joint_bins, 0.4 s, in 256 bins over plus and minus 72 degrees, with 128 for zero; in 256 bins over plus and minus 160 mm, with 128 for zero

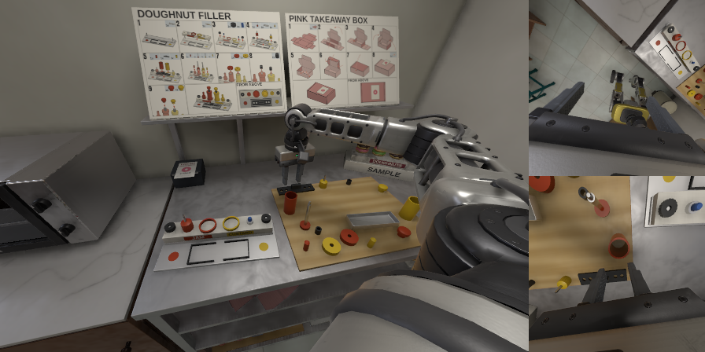R joints 79 73 -79 95 -93 91 41, 428 -413 129, 0 0 -100, 34 94 0, 38. L joints 160 39 -120 94 -38 107 -131, 330 200 468, 0 0 -100, 0 -100 0, 110. Torso joints 438. Base. Head -38 36. Camera 109 -53 487, 64 -49 -59, -61 -79 0

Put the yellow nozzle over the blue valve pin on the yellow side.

124 139 130 113 129 124 76 89 128 128 128 128 128 128 128 255 128 128 128 128 128 128
